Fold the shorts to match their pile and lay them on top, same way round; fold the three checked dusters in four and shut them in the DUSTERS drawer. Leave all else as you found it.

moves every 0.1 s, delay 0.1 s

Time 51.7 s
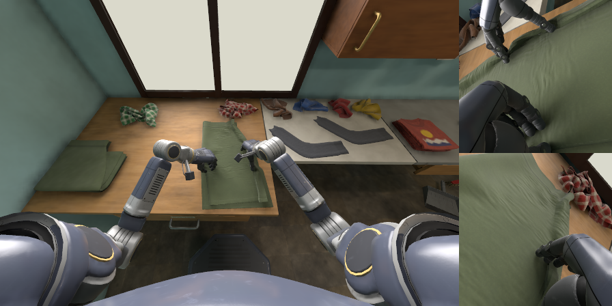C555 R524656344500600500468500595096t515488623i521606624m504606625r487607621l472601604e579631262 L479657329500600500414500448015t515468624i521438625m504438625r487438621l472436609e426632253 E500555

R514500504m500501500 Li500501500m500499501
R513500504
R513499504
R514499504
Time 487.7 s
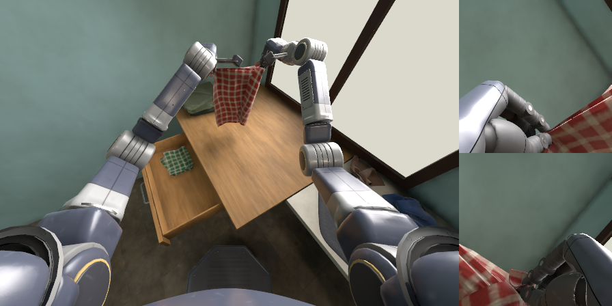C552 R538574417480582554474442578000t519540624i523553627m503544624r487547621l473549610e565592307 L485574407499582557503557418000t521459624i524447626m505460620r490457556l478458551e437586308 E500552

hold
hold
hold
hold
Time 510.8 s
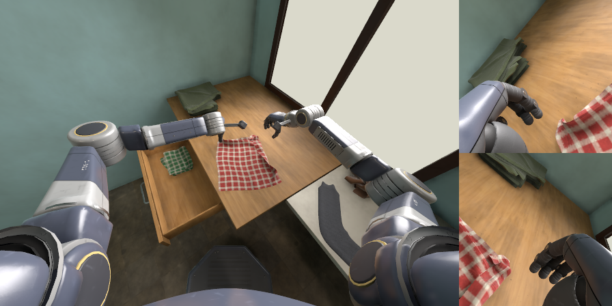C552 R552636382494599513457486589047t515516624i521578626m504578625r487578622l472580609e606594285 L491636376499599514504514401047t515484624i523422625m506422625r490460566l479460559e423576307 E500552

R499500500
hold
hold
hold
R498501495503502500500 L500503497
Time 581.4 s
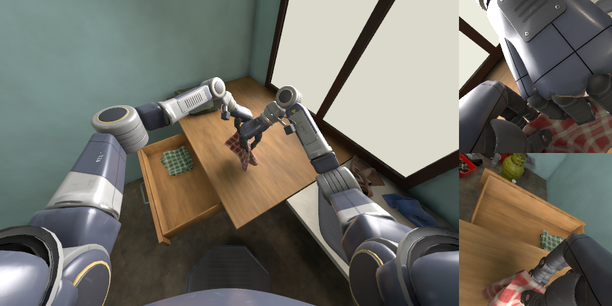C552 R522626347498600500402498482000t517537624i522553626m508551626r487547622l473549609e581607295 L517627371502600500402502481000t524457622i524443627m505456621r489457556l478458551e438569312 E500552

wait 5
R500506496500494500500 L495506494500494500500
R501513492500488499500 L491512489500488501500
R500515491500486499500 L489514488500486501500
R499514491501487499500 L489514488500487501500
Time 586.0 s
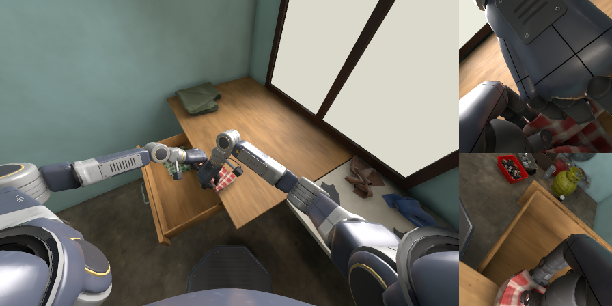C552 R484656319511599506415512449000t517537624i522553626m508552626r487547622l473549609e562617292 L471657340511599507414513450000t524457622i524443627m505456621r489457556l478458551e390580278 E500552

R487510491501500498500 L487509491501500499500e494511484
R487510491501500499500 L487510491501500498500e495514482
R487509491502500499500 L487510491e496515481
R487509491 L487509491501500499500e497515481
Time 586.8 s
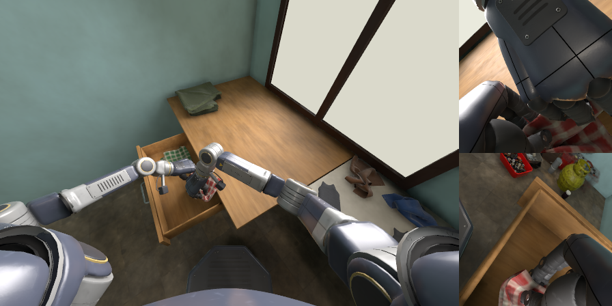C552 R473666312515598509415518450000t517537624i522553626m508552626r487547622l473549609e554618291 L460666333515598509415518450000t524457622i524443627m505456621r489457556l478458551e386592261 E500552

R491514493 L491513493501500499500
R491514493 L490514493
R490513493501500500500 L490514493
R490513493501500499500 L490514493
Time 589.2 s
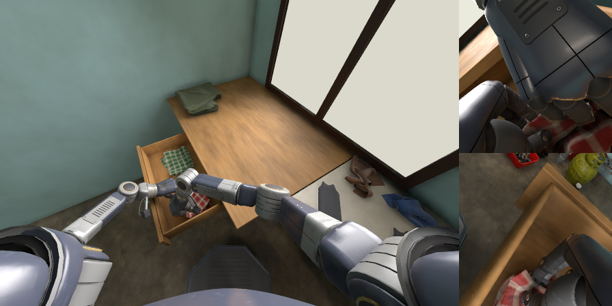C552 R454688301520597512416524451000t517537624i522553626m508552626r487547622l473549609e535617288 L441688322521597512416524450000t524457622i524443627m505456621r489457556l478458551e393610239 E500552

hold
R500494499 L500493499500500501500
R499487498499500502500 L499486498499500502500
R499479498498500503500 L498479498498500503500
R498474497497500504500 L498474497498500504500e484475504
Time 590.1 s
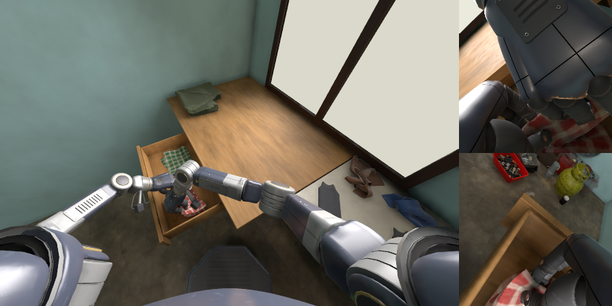C552 R452674300513599507415515449000t517537624i522553626m508552626r487547622l473549609e539617290 L439674321513599508415515450000t524457622i524443627m505456621r489457556l478458551e384597240 E500552

R495473496498500504500 L495473496498500503500e490473503
R493473495498500503500 L493473495498500502500
R492473494498500502500 L493473495498500503500
R492474494498500503500 L493473495498500503500
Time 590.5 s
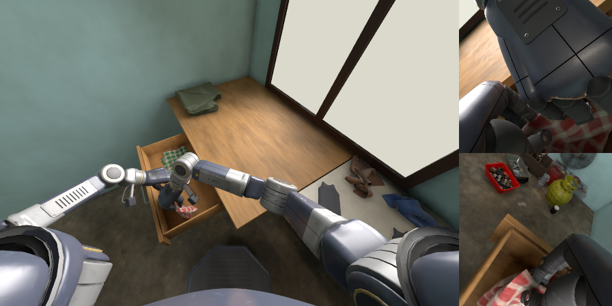C552 R449662299507600504414508449000t517537624i522553626m508552626r487547622l473549609e540615292 L436662319507600504414509449000t524457622i524443627m505456621r489457556l478458551e379585241 E500552

R493474494498500503500 L492474494499500503500
R493474494499500503500 L492474494499500502500e496478495
R492473494499500503500 L493473494498500502500
R491474494498500502500 L492474494498500503500
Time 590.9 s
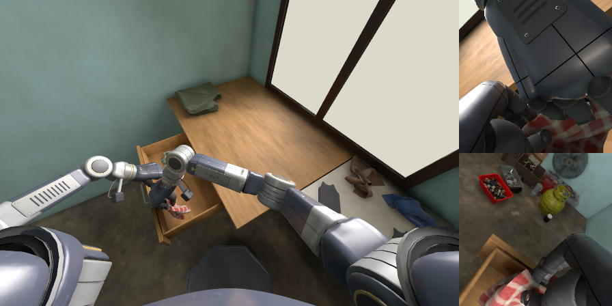C552 R445650296503600502414503449000t517537624i522553626m508552626r487547622l473549609e538612294 L432650317503600502414504449000t524457622i524443627m505456621r489457556l478458551e377574239 E500552

R488479492499500502500 L488479492
R484486489 L483485489
R480490487 L480490487
R478492485 L478493486500500501500e501494480
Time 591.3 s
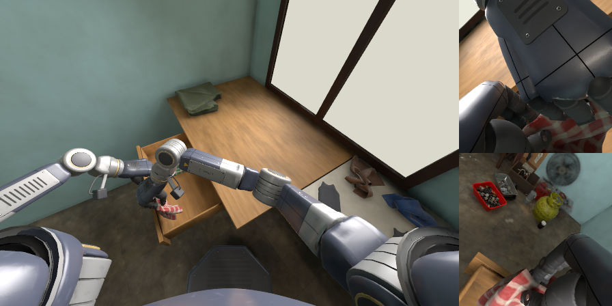C552 R439641293500600500414500449000t517537624i522553626m508552626r487547622l473549609e533608295 L426641313501600500414501449000t524456622i524443627m505456621r489457556l478458551e377568233 E500552

R477493485 L477494485
R478494486 L478493486
R478493486 L477492486
R478495486 L477495485e504499483
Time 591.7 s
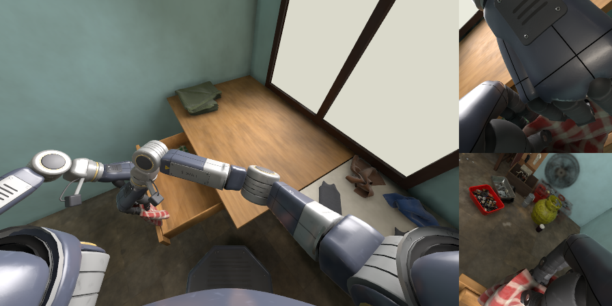C552 R429637287500600500414501449000t517537624i522553626m508552626r487547622l473549609e524603294 L416637307500600501414500449000t524456622i524443627m505456621r489457556l478458551e378566224 E500552

R478502486e480492488 L479502486e503501487
R479509487500500501500 L480510487e503505490
R480513487 L480513487
R481511488 L480512488
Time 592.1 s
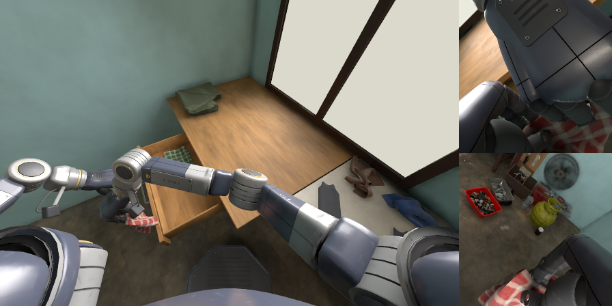C552 R419639281500600500414500449000t517537624i522553626m508552626r487547622l473549609e515601290 L406639302500600500414500449000t524456622i524443627m505456621r489457556l478458551e380568217 E500552

R485510489 L485510490
R490506492 L490507492
R496503496 L495503495
hold
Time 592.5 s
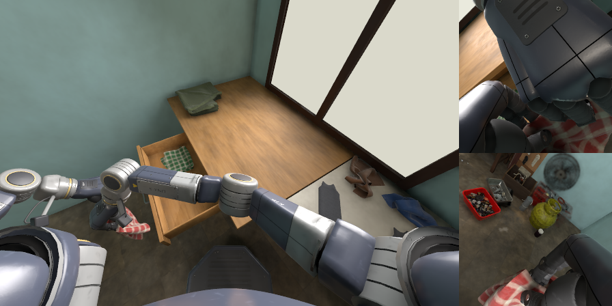C552 R412643276500600500414500449000t517537624i522553626m508552626r487547622l473549609e509599286 L399644297500600500414500449000t524456622i524443627m505456621r489457556l478458551e382571214 E500552

R501499500
hold
hold
hold
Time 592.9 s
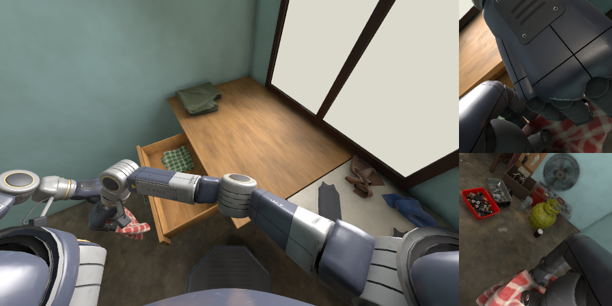C552 R411644276500600500414500449000t517537624i522553626m508552626r487547622l473549609e509599285 L398644297500600500414500449000t524456622i524443627m505456621r489457556l478458551e381571213 E500552

hold
hold
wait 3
R502504499 L501503499
R502508499 L502508500
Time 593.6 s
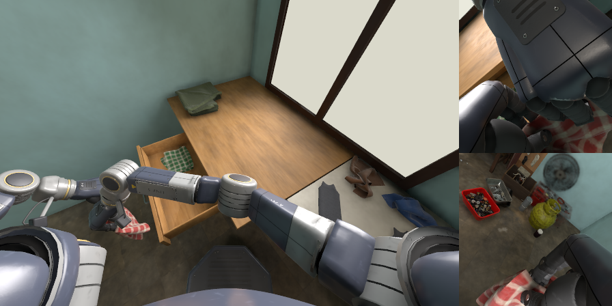C552 R411644276500600500414500449000t517537624i522553626m508552626r487547622l473549609e509599285 L398644297500600500414500449000t524456622i524443627m505456621r489457556l478458551e381571214 E500552

R502513500 L503513500e499505505
R503517500 L503517500
R504518501 L504517501
R506517501 L505516502
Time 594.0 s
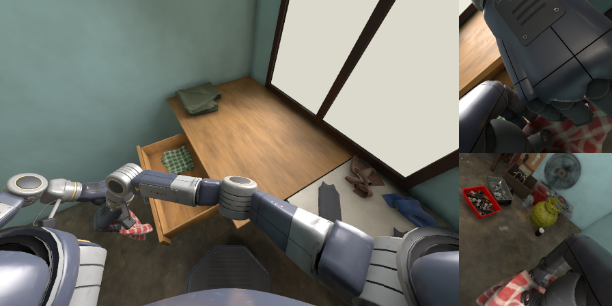C552 R412650277500600500414500449000t517537624i522553626m508552626r487547622l473549609e509601284 L399650297500600500414500449000t524456622i524443627m505456621r489457556l478458551e381574215 E500552

R510513504499500501500 L509514504499500501500
R514511506499500502500 L513511506499500502500
R515510508499500502500 L516509507499500502500
R516509508499500502500 L516508508499500502500e497501512
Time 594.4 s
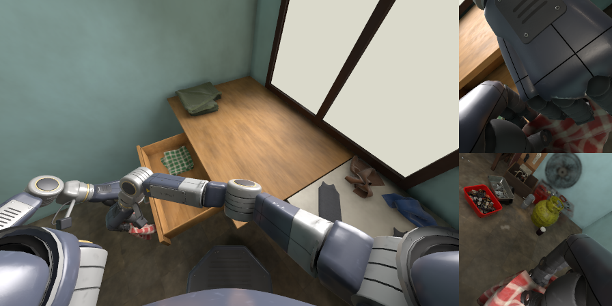C552 R416656279498600499414498449000t517537624i522553626m508552626r487547622l473549609e514605285 L403656300499600499414498449000t524456622i524443627m505456621r489457556l478458551e381577218 E500552

R516506507499500502500 L516506508499500502500e496498515
R517504508 L517504508499499502500
R518503509499500501500 L518503509500499502500
R518503509499500502500 L517503509500500502500
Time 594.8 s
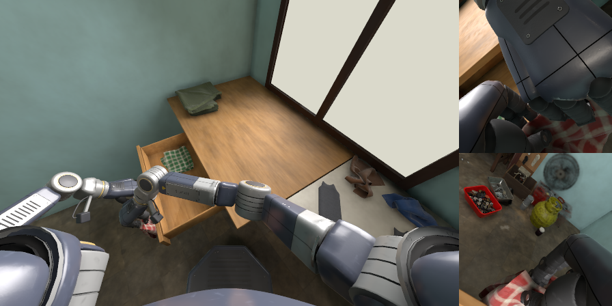C552 R422659283496600498414495449000t517537624i522553626m508552626r487547622l473549609e521610286 L409660303496600497414495449000t524456622i524443627m505456621r489457556l478458551e379577224 E500552

R517504508499500502500 L517503508499500502500
R517503508499500501500 L518503509
R517504508499500501500 L517504509499500502500e498498519
R517506508499500501500 L517505508e499499521
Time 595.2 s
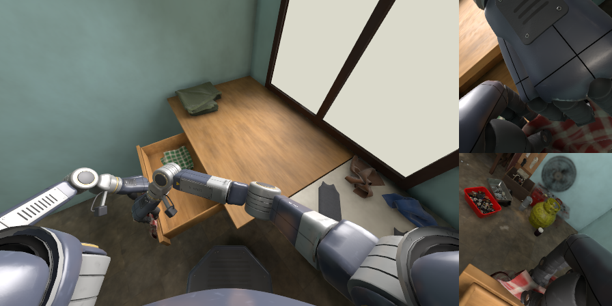C552 R429661287493600496414492449000t517537624i522553626m508552626r487547622l473549609e529614287 L417661308493600496414492449000t524456622i524443627m505456621r489457556l478458551e378577231 E500552

R517507509499500502500 L516506508500500501500e500501519
R516507508 L516506508500500502500
R516507508499500501500 L516507508499500502500
R516508508499500501500 L516508508
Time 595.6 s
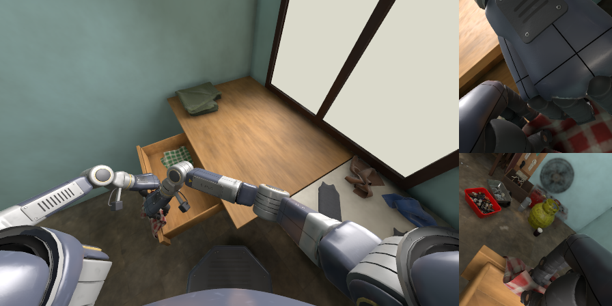C552 R436664291491599495414489450000t517537624i522553626m508552626r487547622l473549609e535618287 L423665312491599495415489449000t524456622i524443627m505456621r489457556l478458551e378577240 E500552

R516507508499500502500 L516507508500500501500
R516508507 L516507508500500502500
R515509507500500501500 L515509507
R514511507 L514511507
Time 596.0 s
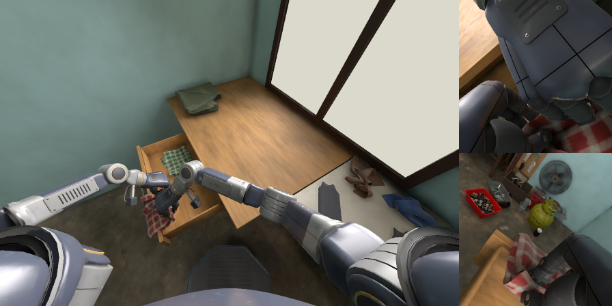C552 R443668295489599493415487450000t517537624i522553626m508552626r487547622l473549609e541621286 L430668316489599494415487450000t524456622i524443627m505456621r489457556l478458551e379579249 E500552

R513512507 L513512506e505506517
R513513506 L512512506e505506516
R513513506 L512512506
R513513506 L513513506
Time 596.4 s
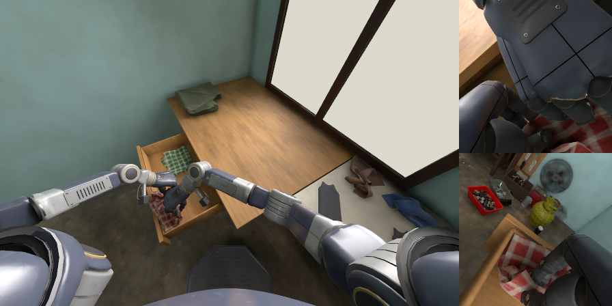C552 R448674298488599493415486450000t517537624i522553626m508552626r487547622l473549609e544623284 L436674319488599493415487450000t524456622i524443627m505456621r489457556l478458551e381582256 E500552

R512512506 L513513506
R512513506 L512513505
R513513506 L512512506
R513512506 L513512506
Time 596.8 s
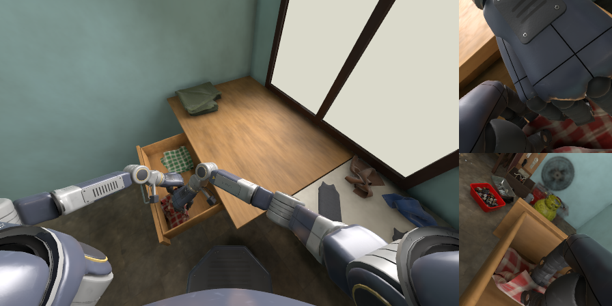C552 R454680301488599493415486450000t517537624i522553626m508552626r487547622l473549609e546624283 L441680322488599493415487450000t524456622i524443627m505456621r489457556l478458551e384586261 E500552

R513512506 L514511506
R513512506 L513512506
R513512506501500499500 L513511507
R513510506501500498500 L513510507501500499500
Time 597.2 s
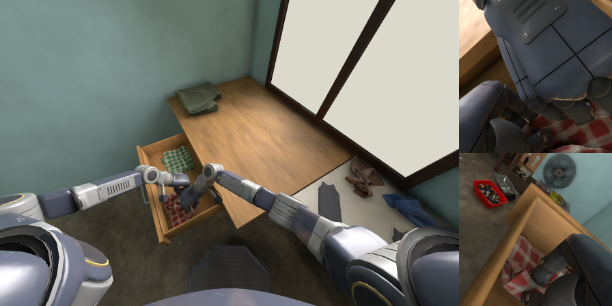C552 R459686304488599493415486450000t517537624i522553626m508552626r487547622l473549609e548625282 L446686325488599493415487450000t524456622i524443627m505456621r489457556l478458551e387591266 E500552

R511508505501500498500 L510508505501500498500e507509506
R508505504 L508506503501500498500
R505503501501500499500
hold
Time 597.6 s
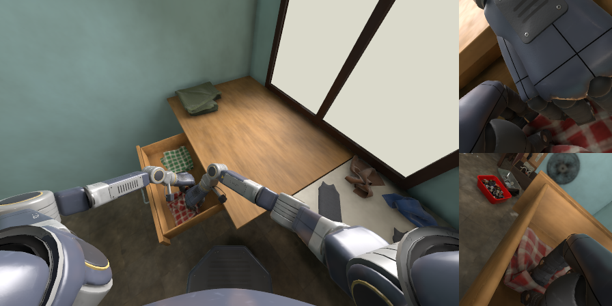C552 R464689307490599494414489450000t517537624i522553626m508552626r487547622l473549609e549625282 L451690328491599494414489450000t524456622i524443627m505456621r489457556l478458551e390595269 E500552

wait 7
Rt503537481
R501499500t502529486i498483492m497493495r500504500l499504501 L501499500t495478489i497518492m500502497r500500501l501501501
R501498500t499507496i499501498m497505498r499515501l498514501 L501498500t493500498i499501497m501487502r500500504l501503503
Rt498488500i499516500m498515500r500524500l499521501 Lt491519502i500486500m501478504r500501506l501502507
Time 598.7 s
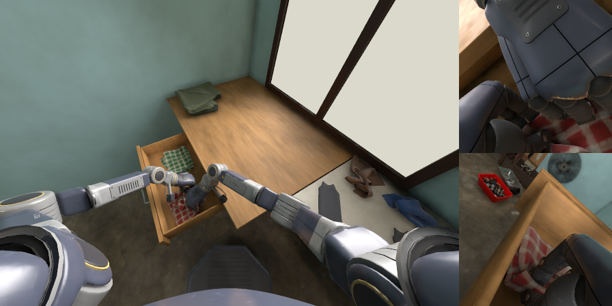C552 R464690307491599495414490450000t517537624i522553626m507552626r487548622l472550610e550625282 L451690328491599495414489450000t524456622i524443627m505455621r490457556l478458551e391595269 E500552

R501498499t498481501i499518500m498517500r500519501l500521499 L502498499501500499500t490524502i499486498m502474504r500502508l500501504
R501498499t498479501i499519499m499516500r501509499l501513499 L501498499t493526502i499484499m502477502l500500503
R501498499501500499500t499490501i500509499m499509500r500506499l501507499 L501498499t498512501i500493499m501490501l500500502
R501498500i500503499r500504499 L501498500t500503500m500498500r500500502
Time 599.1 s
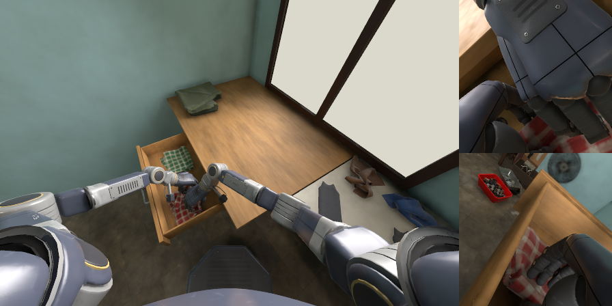C552 R464689307491599495414490450032t515523624i521570626m504569625r487570623l472572610e550625282 L451689328492600495414491449033t515477624i524429625m506429625r490459564l478460557e390595268 E500552

R501498500 L501498500
R501498499 L501498499t500498500i500501500r500501501l501500501
R501498499 L501498499
L501498499500500499500l501500501
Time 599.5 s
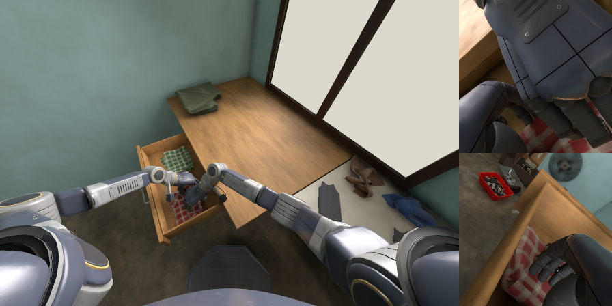C552 R464688307492600496414491450038t515520625i521574625m504573625r487574622l472575609e550625283 L451689328492600495414491449039t515480624i524426625m506426625r490459566l478461558e390595269 E500552

hold
R501499499
hold
hold
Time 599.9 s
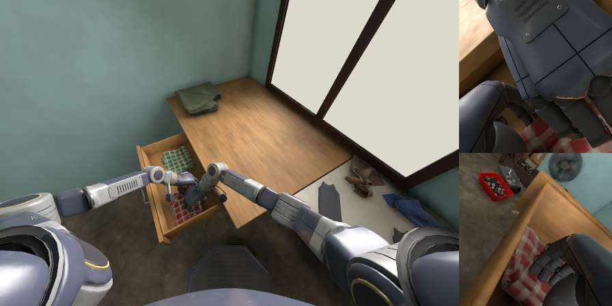C552 R464688308492600496414491450038t515520625i521574625m504573625r487574622l472575609e550625283 L451688328493600495414491449038t515480624i524427625m506426625r490460566l479461559e390595268 E500552

R500494499500500499500 L501494499501500500500
R500488499501500498500e499499500 L500488499501500499500
R500482499 L499482499501500498500
R500478498501500498500 L499477499501500498500
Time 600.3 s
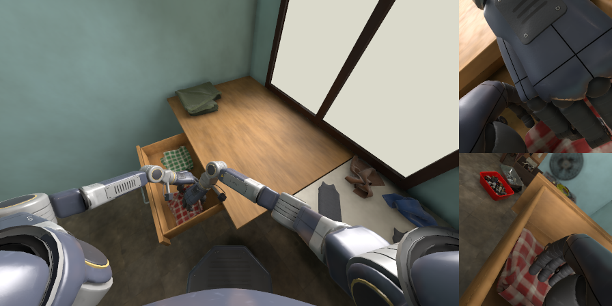C552 R464685307494600496414493449038t515520625i521574625m504573625r487574622l472575609e550625283 L451685328494600496414493449038t515480624i524427625m506426625r490460566l479461559e389594267 E500552

R500475498502500497500 L500475498502500498500e492487495
R499475497 L499475499502500498500
R499475496501500498500 L497476500
R499476496 L496476500500500499500
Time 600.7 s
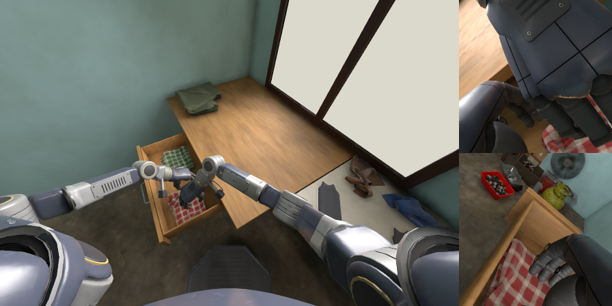C552 R464674307497600498414497449038t515520625i521574625m504573625r487574622l472575609e552624284 L451674328497600499414497449038t515480624i524427625m506426625r490460566l479461559e385589264 E500552

R499476495 L496476500500500499500
R499476495500500499500 L496475501501500499500e494488494
R499476495501500499500 L496476500501500499500e495487496
R499477494 L496477500e495488495
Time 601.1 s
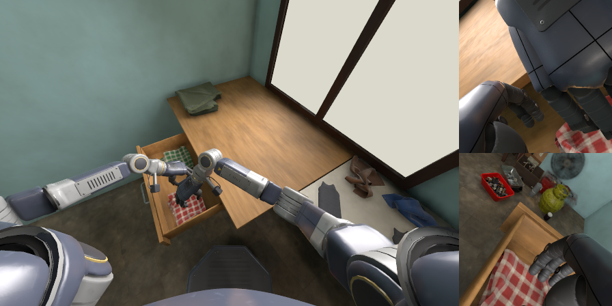C552 R463664305499600499414499449038t515520625i521574625m504573625r487574622l472575609e552622286 L448664329498600500414498449038t515480624i524427625m506426625r490460566l479461559e383584261 E500552

R500481496500500499500 L497481500500500499500e497493496
R500486497 L498486500e498495497
R500493498 L500493499e499498499
hold
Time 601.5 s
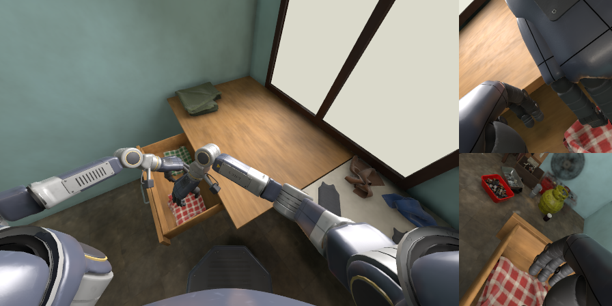C552 R463656304500600500414500449038t515520625i521574625m504573625r487574622l472575609e552621288 L447657329500600500414500449038t515480624i524427625m506426625r490460566l479461559e381580259 E500552

hold
hold
R500504498 L500503497499500498500t500509500i500491500m500491500
R500509498 L500507493497500496500t500518500i500482500m500483500
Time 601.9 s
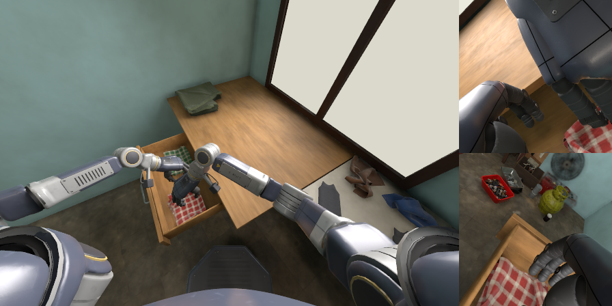C552 R462656304500600500414500449038t514520625i521574625m504573625r487574622l472575609e551620288 L447657329500600500414500449038t515480624i524427625m506426625r490460566l479461559e381579259 E500552

R500515497 L501511489494500495500t500521500i500479500m500479500
R500519496 L502515486493500494500
R499520496 L502516485492500493500
R499520496 L501516485492501492500i500498500e505517494
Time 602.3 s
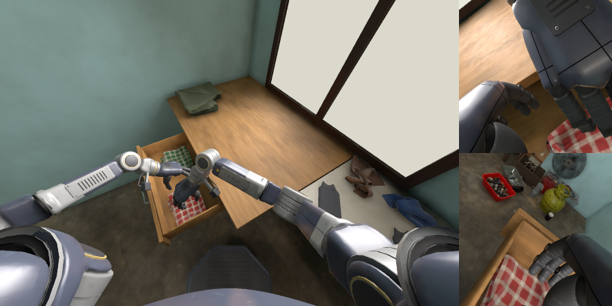C552 R462664303500600500414500449038t514520625i521574625m504573625r487574622l472575609e551622287 L448662324509599491414503449080t515501624i524405625m506405625r490460566l479461559e382586256 E500552

R499520497 L501516485493501492500
R500520497 L502516485493500493500
R500520497 L502516486493500494500
R500519497 L501516488494501494500
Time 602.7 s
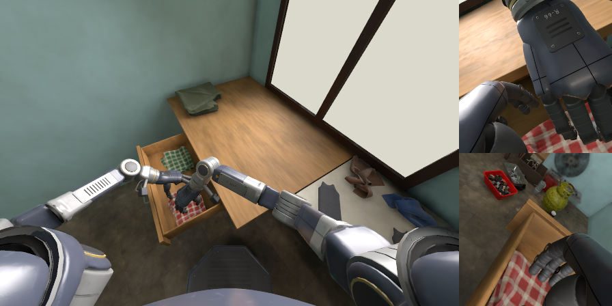C552 R461673301500600499414500449038t514520625i521574625m504573625r487574622l472575609e551624284 L448670317521596479414507449083t515502624i524404625m506404625r490460566l479461559e384594252 E500552

R500517498 L502516491
R501516499 L503516494499500500500
R501515499 L503515495e504507502
R501515499 L503515496500500500500e504506502
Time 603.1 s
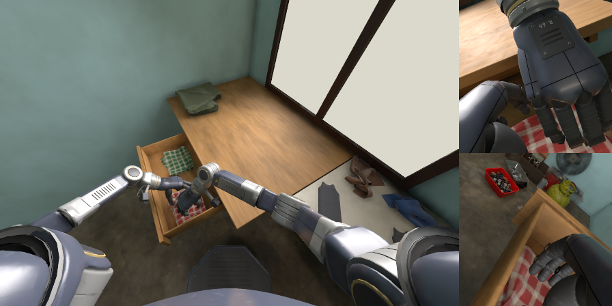C552 R461681301500600499414500449038t514520625i521574625m504573625r487574622l472575609e550625283 L449677313524594475414509449083t515502624i524404625m506404625r490460566l479461559e387600251 E500552

R501515499 L502515496
R501515499 L502515496
R500511500 L502512497
R500507500 L501508498
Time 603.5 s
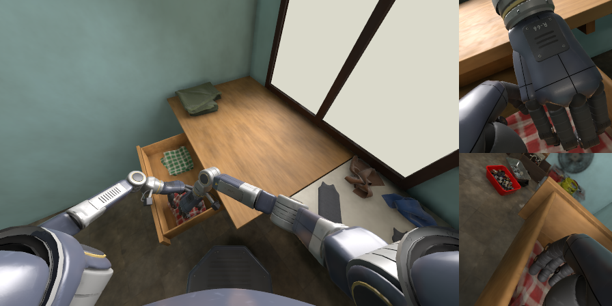C552 R461688301500600499414500449038t514520625i521574625m504573625r487574622l472575609e549625282 L450684312525594475414509449083t515502624i524404625m506404625r490460566l479461559e389604251 E500552

R501505499 L501506499
R501505499 L501506500
R501504499 L501505500
R501502500 L500503499
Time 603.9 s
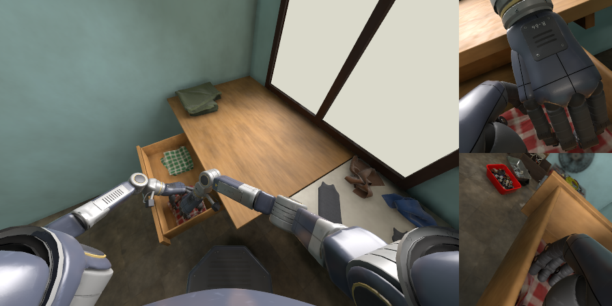C552 R461691301500600500414500449038t514520625i521574625m504573625r487574622l472575609e548626281 L450688312525594475414509449083t515502624i524404625m506404625r490460566l479461559e390606251 E500552

L500501499
hold
hold
R500500499 L500499500
L500499501
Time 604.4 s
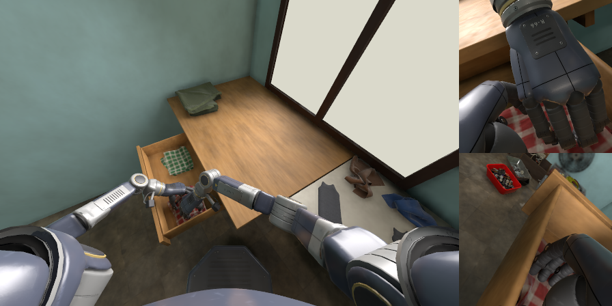C552 R461692301500600500414500449038t515520625i521574625m504573625r487574622l472575609e548626281 L450688312525594475414509449083t515502624i524404625m506404625r490460566l479461559e391607251 E500552

R501500499 L499499503
Rt501501499 L499500504
L498500506
R501501499 L497499507
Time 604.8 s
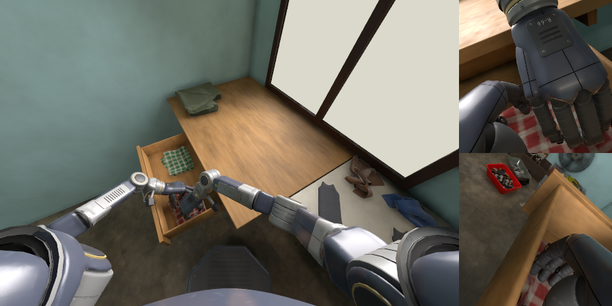C552 R461692301500600500414500449038t515520624i521574625m504573625r487574622l472575609e548626281 L449689314525594475414509449083t515502624i524404625m506404625r490460566l479461559e391607252 E500552

L496499508
L495500509
Rr500497500l500498500 L496499510e501498511
Rt500504500i500498500m500499500r500495500l500495500 L495499510
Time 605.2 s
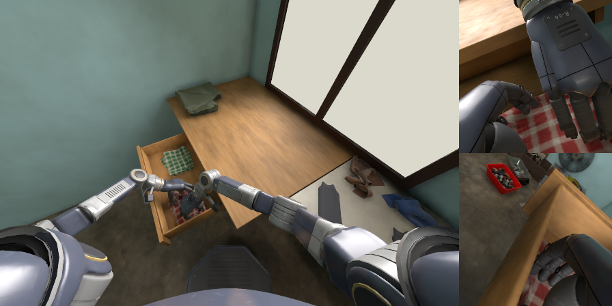C552 R461692301500600500414500449037t515521624i521574625m504573625r487574622l472575609e548626281 L447689318525594475414509449083t515502624i524404625m506404625r490460566l479461559e392607255 E500552

Rt500508499i500496500m500498499 L495500509
L495500509
Rm500497500r500498500l500498500 L496499509
Rt500501500r500497500l500498500 L495499510
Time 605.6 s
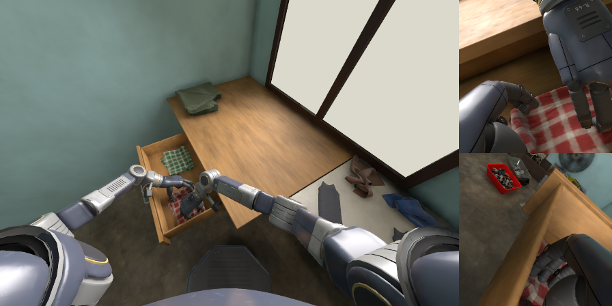C552 R461692301500600500414500449029t515527623i521571625m504571624r487569622l472570609e548626281 L444688322525594475414509449083t515502624i524404625m506404625r490460566l479461559e393606259 E500552

Rt500499501l500498500 L495499510
Rt500498501r500498500l500498500 L495499509
Rm500499500l500498500 L495500509
Rr500498500 L495500510
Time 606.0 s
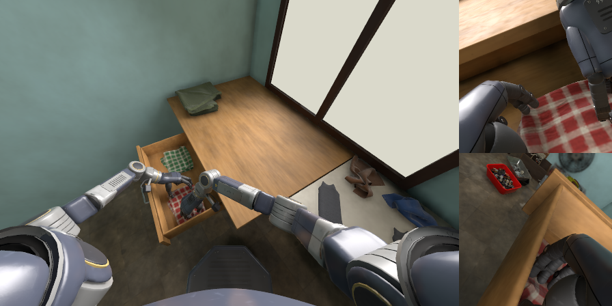C552 R461692301500600500414500449028t515527624i521570625m504570625r487566621l472568609e548626281 L442688327525594475414509449083t515502624i524404625m506404625r490460566l479461559e395606263 E500552

Rm500499500 L496500510
Rt500499500m500499500l500499500 L496499509
L495499509
L495500510
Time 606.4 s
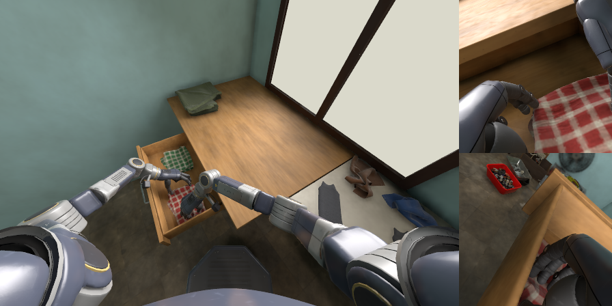C552 R461692301500600500414500449028t515526624i521570625m504569625r487564621l472567609e548626281 L439688332525594475414509449083t515502624i524404625m506404625r490460566l479461559e397606267 E500552

Rt500499500 L495500510e506496514
L495499509
L495497509
L495495508
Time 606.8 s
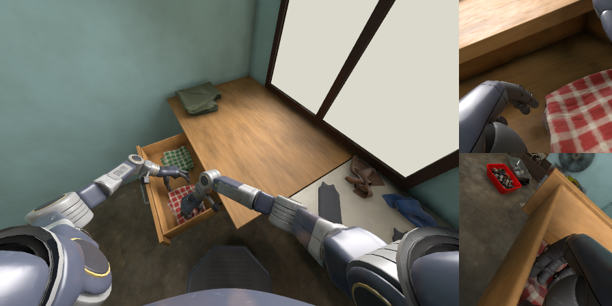C552 R461692301500600500414500449028t515526624i521570625m504569625r487564621l472566609e548626281 L437689336525594475414509449083t515502624i524404625m506404625r490460566l479461559e399605272 E500552

L492490506
L491484505
L491481505
L491480504
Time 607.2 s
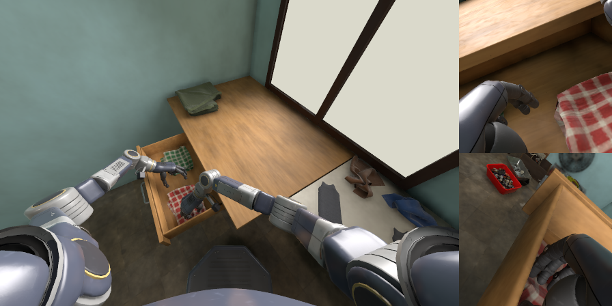C552 R461692301500600500414500449028t515526624i521570625m504569625r487564621l472566609e548626281 L433684339525594475414509449083t515502624i524404625m506404625r490460566l479461559e399603275 E500552

L493475501
L496470498e486484494
L497468497e485482494
L497469497e488484494
